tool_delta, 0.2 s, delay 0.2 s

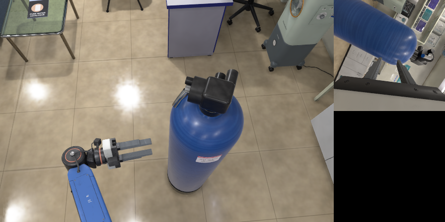R -65 936 297, 97 8 22, 0 -94 33, 56. Camera 2026, 1 90 44, 100 -1 0

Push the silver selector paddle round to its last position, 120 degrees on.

R511541507489497536488
